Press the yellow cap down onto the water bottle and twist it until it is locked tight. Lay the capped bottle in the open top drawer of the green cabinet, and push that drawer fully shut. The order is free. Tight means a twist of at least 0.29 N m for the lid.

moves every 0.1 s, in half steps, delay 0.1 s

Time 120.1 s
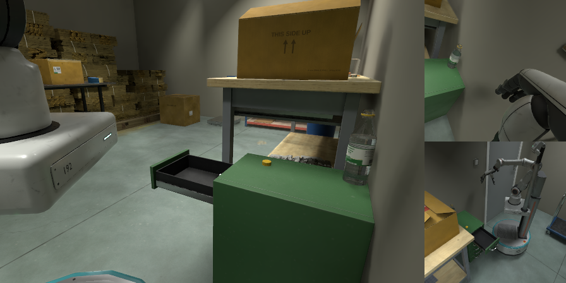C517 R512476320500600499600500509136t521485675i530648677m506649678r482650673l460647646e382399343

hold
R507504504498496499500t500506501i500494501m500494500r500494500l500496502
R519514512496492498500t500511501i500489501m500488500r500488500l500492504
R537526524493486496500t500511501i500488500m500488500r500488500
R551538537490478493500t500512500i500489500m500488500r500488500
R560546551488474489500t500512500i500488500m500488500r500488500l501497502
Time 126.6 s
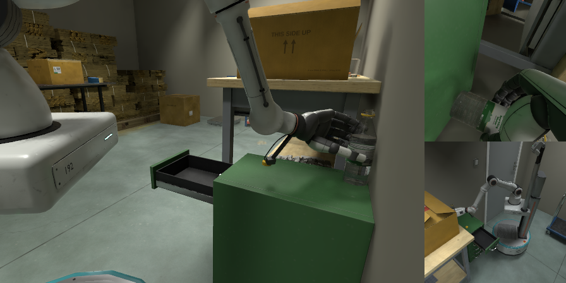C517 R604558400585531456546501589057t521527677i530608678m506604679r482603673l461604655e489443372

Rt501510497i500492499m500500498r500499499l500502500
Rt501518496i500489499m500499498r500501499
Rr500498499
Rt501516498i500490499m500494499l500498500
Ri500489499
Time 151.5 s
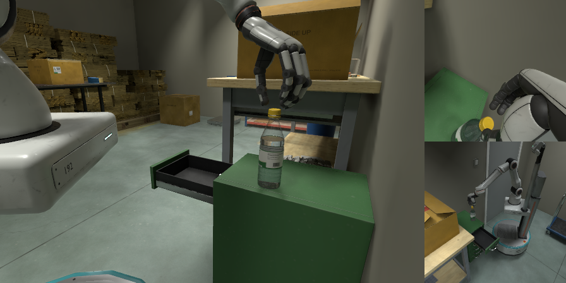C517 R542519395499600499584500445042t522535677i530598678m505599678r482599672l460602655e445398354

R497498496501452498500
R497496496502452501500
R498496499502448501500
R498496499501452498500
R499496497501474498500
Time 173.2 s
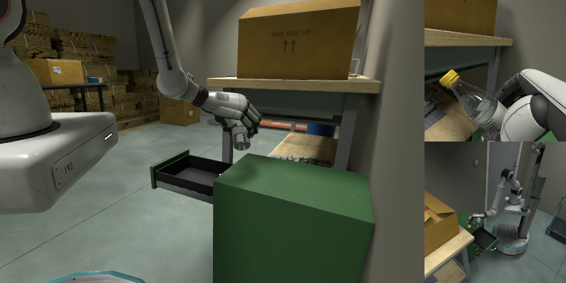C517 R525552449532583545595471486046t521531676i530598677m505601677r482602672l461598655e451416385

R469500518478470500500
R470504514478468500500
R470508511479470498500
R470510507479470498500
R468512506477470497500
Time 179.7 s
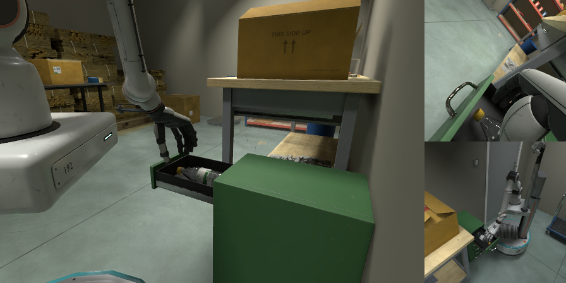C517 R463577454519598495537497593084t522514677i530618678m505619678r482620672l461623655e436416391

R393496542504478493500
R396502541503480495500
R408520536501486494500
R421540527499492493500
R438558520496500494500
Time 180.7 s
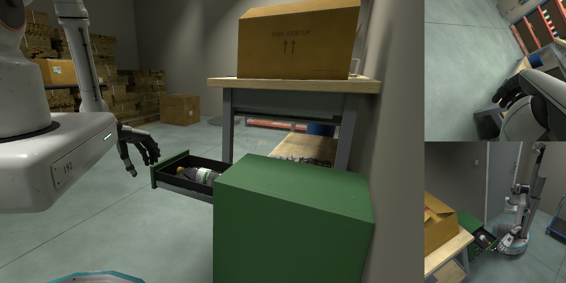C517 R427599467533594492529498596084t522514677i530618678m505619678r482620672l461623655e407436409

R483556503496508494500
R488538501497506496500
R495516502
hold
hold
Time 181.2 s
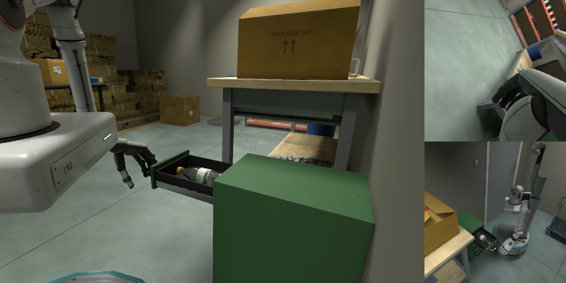C517 R424610467536593487534500594084t522514677i530618678m505619678r482620672l461623655e401449414

hold
R514498494
R527498487
R534500481
R538500479
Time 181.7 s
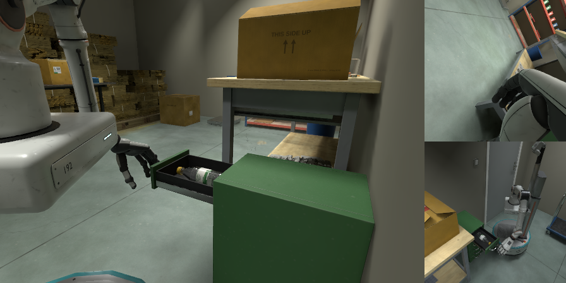C517 R428610466535593487534500594084t522514677i530618678m505619678r482620672l461623655e402448414

R549498474
R562498466
R572500460l497500501
R575498458l496500501
R575498458
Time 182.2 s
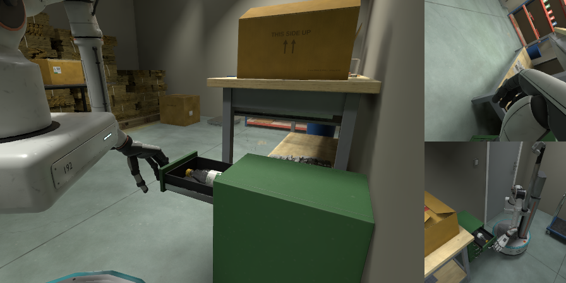C517 R442610457535593488533500594084t522514677i530618678m505619678r482620672l463623655e412446414

R575500458500502500500l496500500
R575500458
R574500457
R573498459
R573498459
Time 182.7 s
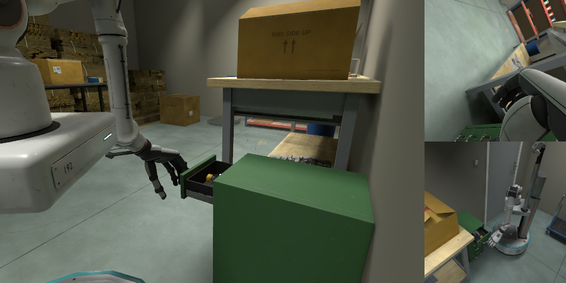C517 R462610446535593488533500594084t522514677i530618678m505619678r482620672l461622655e429445413

R573498459
R573498459
R569498461
R564500463
R551498470
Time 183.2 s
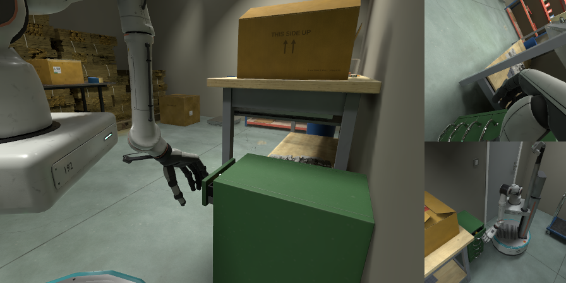C517 R480610436535593488533500594084t522514677i530618678m505619678r482620672l460622655e448445408

R541498476
R531498482
R525498486l499501499
R523498485l500501499
R521498486
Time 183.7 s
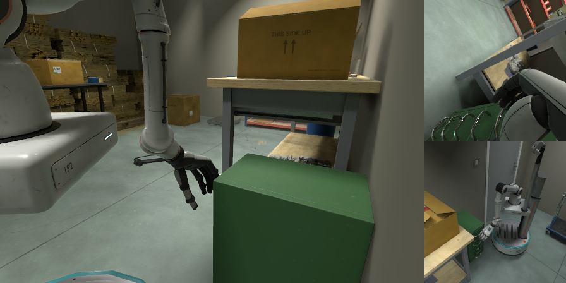C517 R490610430535593488534500594084t522514677i530618678m505619678r482620672l459623655e459445403

R520500488l501499501
R520500488l498498501
R516500490500504500500l495498501
hold
Rl491498502
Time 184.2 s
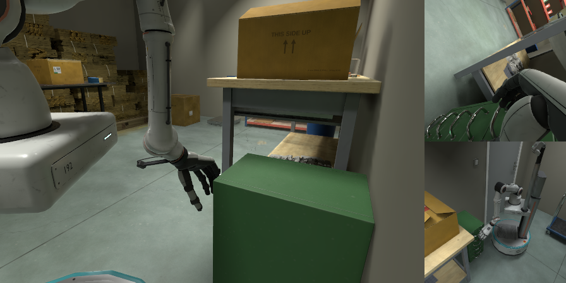C517 R493610428538592488531500595084t522514677i530618678m505619678r483620672l468624654e462445401

Rl490498502
R505500496t500497500i500503500m500503500r499502500l489499502
R495500502t500492500i500509500m500508500r499507500l489502501
R478498511i500508500
R462494521l491501500
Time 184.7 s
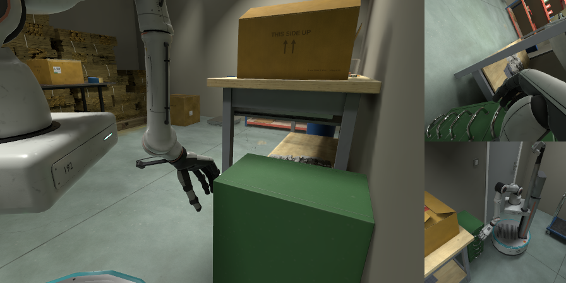C517 R492610429538592487532500595094t522509677i530625678m505625678r482625672l463627655e461445402

R450488528l492501499
R443476532l501504499
R443468532l504504499
R454468524l505502499
R469478513l503500500
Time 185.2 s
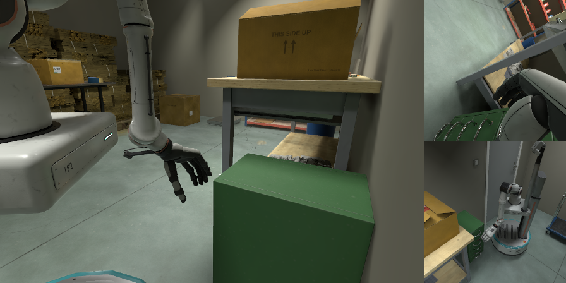C517 R478604437536592487534500594100t522506677i530627678m505627678r482628672l460630654e446439406

R486488506l501500500
R495496502
hold
hold
hold
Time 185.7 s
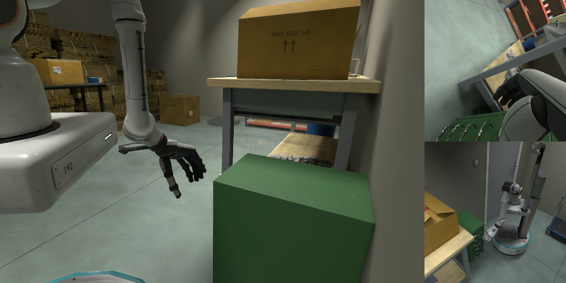C517 R476602438536593487534500594100t522506677i530627678m505627678r482628672l461630654e444438406

hold
hold
hold
hold
hold
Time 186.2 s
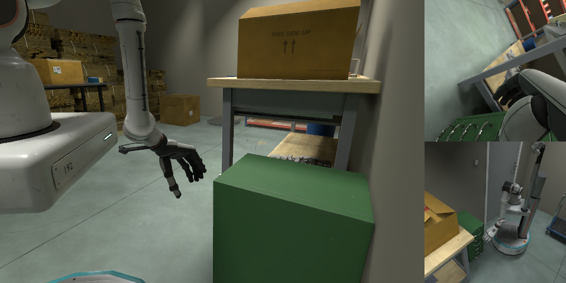C517 R476603438536593487534500594100t522506677i530627678m505627678r482628672l461630654e444438406

done
